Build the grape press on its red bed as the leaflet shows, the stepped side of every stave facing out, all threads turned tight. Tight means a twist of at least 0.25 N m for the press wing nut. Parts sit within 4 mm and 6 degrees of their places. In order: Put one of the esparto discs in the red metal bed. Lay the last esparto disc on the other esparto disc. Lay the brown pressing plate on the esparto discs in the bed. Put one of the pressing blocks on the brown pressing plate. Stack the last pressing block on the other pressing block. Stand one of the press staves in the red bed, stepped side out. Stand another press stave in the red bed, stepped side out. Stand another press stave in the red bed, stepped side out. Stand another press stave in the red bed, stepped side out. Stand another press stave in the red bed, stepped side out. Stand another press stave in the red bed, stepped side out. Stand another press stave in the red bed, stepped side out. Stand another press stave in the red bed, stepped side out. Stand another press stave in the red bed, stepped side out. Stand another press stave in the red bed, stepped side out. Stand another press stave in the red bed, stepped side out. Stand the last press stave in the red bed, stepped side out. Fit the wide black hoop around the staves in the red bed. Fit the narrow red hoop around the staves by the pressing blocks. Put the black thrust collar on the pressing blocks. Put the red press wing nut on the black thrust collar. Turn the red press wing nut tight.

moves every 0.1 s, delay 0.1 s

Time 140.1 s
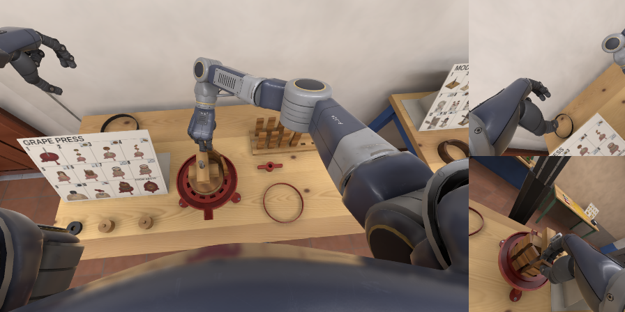C565 R480654332496599490480489403005t515536624i524556625m506556625r490543556l478542551e539585317 L408581337502598517487517402052t515487624i524420626m506420625r490460566l479461560e380585247 E495565

R500500500t502514495i498492497m500493497
Rt501505499i499497499m500498499
Rt500499500i500501500m500501500
Rt500498500i500502500m500502500
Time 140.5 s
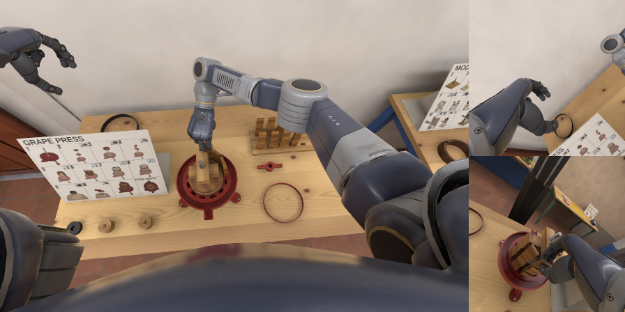C565 R480654333496599489480488403006t515535624i524556625m506557625r490543556l478542551e537584317 L408581337502598517487517402052t515487624i524420626m506420625r490460566l479461560e380585247 E495565

Rt500497500i500503500m500503500
Rt500497500i500503500m500503500
Rt500499500
hold
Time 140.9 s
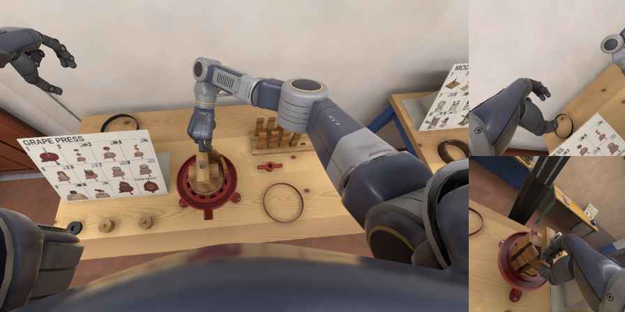C565 R480654333496599489480488403013t515532624i524560625m506560625r490543556l478542551e537584317 L408581337502598517487517402052t515487624i524420626m506420625r490460566l479461560e380585247 E495565

R501496499i500502500m500502500r500499502l500499501 L503501499t500498500i500501500
R502483501 L513507501t500499500
R505470504500502500500t500499500r500498503l501498502e512486508 L525515503499499500500t500499500
R518469506500511500500i500501500r500497503l501498503 L536522505498498500500t500495500i499503500m500503500r500500499l500500499
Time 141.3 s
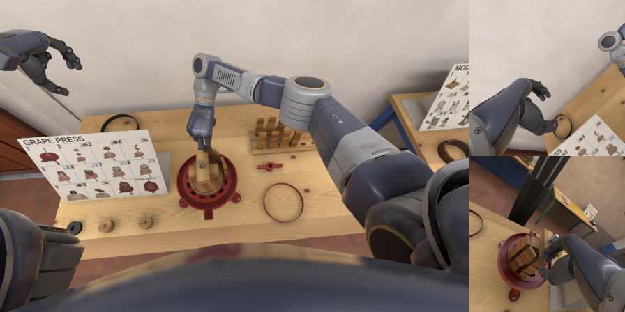C565 R480649333496599489479488403015t515532624i524562625m506562625r490542557l478541552e538584318 L412584338502599517487517402051t515486624i524421626m506420625r490460566l479461560e380586248 E495565

R532475506500522500500r500497504l501499505 L542526506498498500500t500498500i500502500r499500500l500499500
R540481505499528501500r500500505 L545527506499498501500t500494500i500503500r500500499
R541484505499530501500l500500502e568508488 L545527506499498501500t500499500m500502500r500500501e509510520
R540485504499530501500r500501503l500500502e563506482 L544528505499498500500t500496500i500503500r501500500e511509522
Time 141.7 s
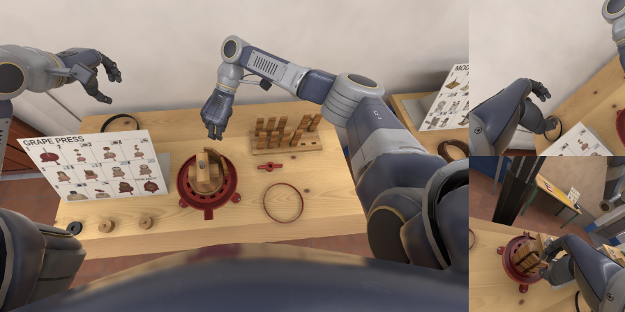C565 R493639336492599490448488415016t515531624i524562625m506562625r490540563l479540557e562583319 L429596340501599514490514402044t515482624i524423626m506423625r490460566l479460560e384591255 E495565

R539485504499530500500r500500502e558507476 L542528505498498500500t500501500i500501500m500499500l500501500e514511525
R538486504499530500500r500500502l500500502e553507470 L541528506498498500500t500501500m500501500e517511527
R538486505499530501500e548506467 L542529506499497500500t499500500i500501500m500500501e519511527
R540486505499530501500e543505464 L543529506499497500500t500495499i500504499m500502499r499500499l500500499e521511527
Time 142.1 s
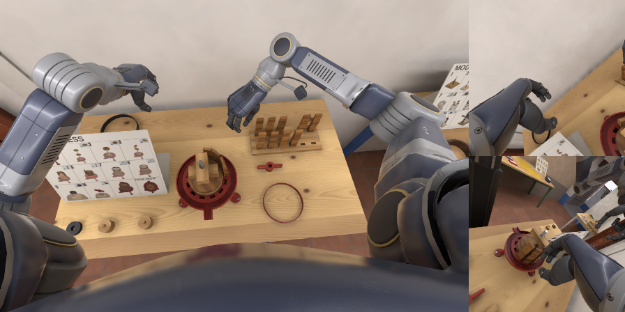C565 R510633339488599494416487448016t515531624i524563625m506562625r490540566l478539559e588586308 L448609343501599512493512401042t515482624i524425626m506424625r491460566l478461560e389596265 E495565

R540486505499530501500e539504462 L543528506498498500500t500498500i500502500m500503500r499500500l501500500e523511527
R539486505499530500500e534502461 L543528506498498500500t500497500i500502500e525510526
R539486504499530500500e529501461 L542528506499498500500t501492499i499504500m500504500r500499498l500499498e527510524
R538486504500530500500e526500460 L541528506499498500500t500499500i500501500m500501500r500500501l500499500e528509523
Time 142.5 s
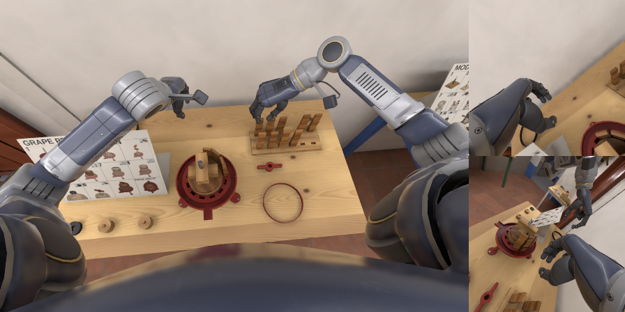C565 R527627341485599499401485491016t515531624i524563625m506562625r490540566l478539559e606588290 L467622346500600509497509400036t515478624i524428625m506427625r490460566l479461560e399600277 E495565

R538486505500530501500e521499460 L541528506499498500500t500495499i500504499m500503499r500500499l500500499e530508522
R538485505500530501500 L541529506499498500500t499503501i500499500m500501500r500500501l500500501e532507521
R538486504500530500500 L542529506498498500500t500501500i500501500m500502500e532505520
R537486504501530500500 L542528506498498499500t500498500i500501500e534504518
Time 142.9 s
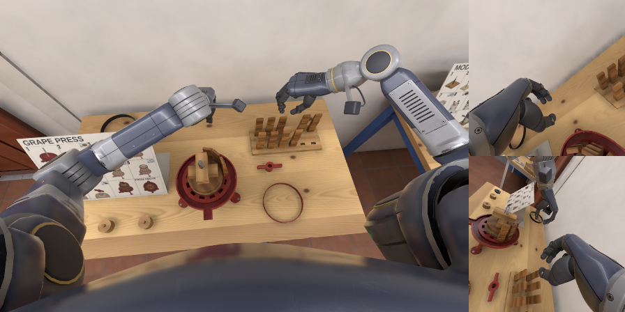C565 R544620344485599506408484537016t515531624i524563625m506562625r490540566l478539559e616587272 L485635349500600506500506400030t515475624i523431625m506429625r490460565l478461559e413604287 E495565

R537485505501530500500 L541527506499498499500t500499500m500502500e535503516
R537485505500530500500 L541528506499498500500t500495500i500502500e536501515
R536486505500529501500 L541528506499498500500t500500501m500502500l501501500e538499514
R535486504500529501500 L540528506499498499500t500497500e539498512
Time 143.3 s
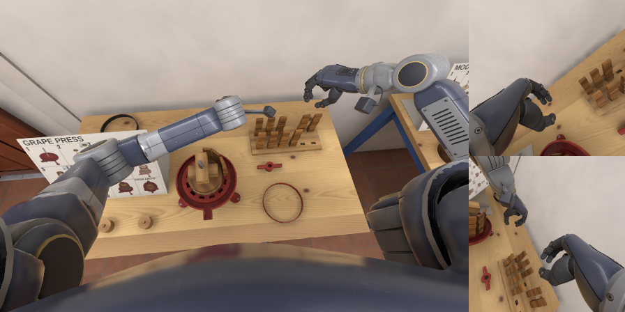C565 R561614347489599513435483574016t515531624i524563625m506562625r490540566l478539559e620585257 L504648352499600503503503400025t515472624i524433625m506431625r490460566l478460559e429605295 E495565

R534486504500528500500 L540528507499498499500t501491498i500505499m500505499r500500497l500500498e541496511
R528488504501524500500 L541527507499498499500t500498499i500501500m500500501r500500501l500499500e545494509
R520491503501518500500 L539527506499498499500t500495499i500502500m500502500r500500499l500500499e546493506
R511495501500509500500 L530525505t499505501i500499501m500500501r500500502l500500501
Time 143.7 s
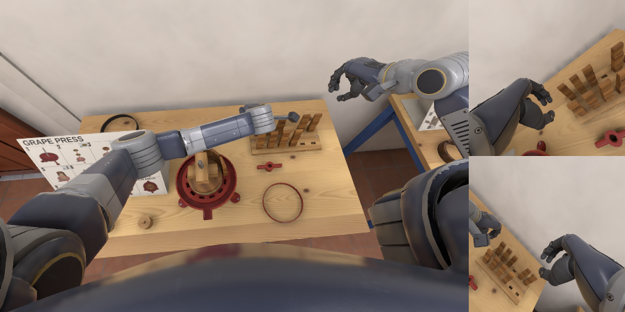C565 R575609349494598517468482593016t515531624i524563625m506562625r490540566l478539559e621582249 L522661355499600501506501400018t516468623i524435625m506434625r490460565l479460559e447603299 E495565

R502498499 L519522503500499499500m500501500r500500501
L509513501
hold
hold
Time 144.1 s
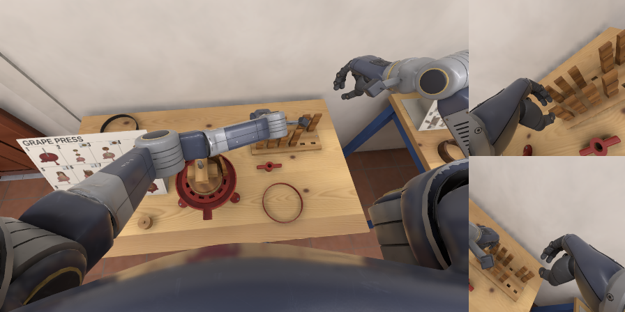C565 R577609349495598517472482594016t515531624i524563625m506562625r490540566l478539559e621581248 L530669356500600500507500400022t515471624i524435626m506435625r490460566l478461559e460602299 E495565

hold
hold
R500499499500501500500
hold
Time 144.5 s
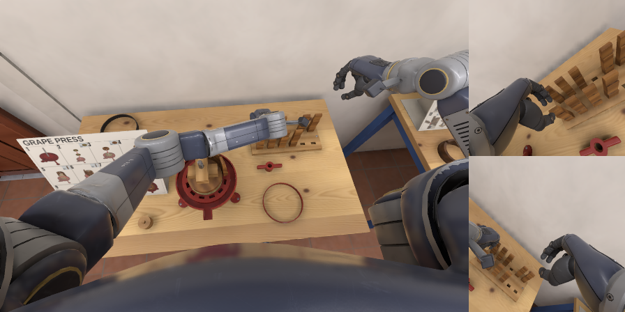C565 R577609349495598517472483594016t515531624i524563625m506562625r490540566l478539559e621581248 L530669356500600500507500400022t515472624i524435626m506435625r490460566l478461559e460602299 E495565

hold
R498499498
hold
L498499499
L496499499
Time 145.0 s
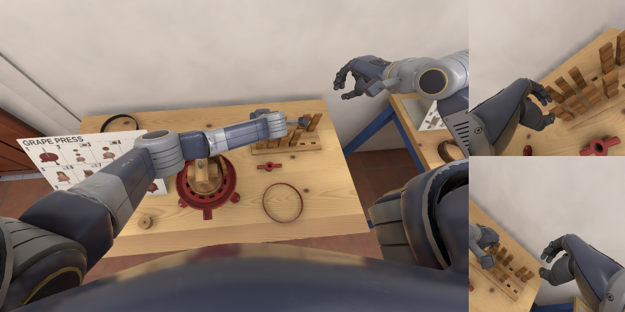C565 R577608349495598517473483595016t515531624i524563625m506562625r490540566l478539559e621581248 L530669356500600500507500400022t515472624i524435626m506435625r490460566l478461559e460602299 E495565

hold
hold
hold
L499507499
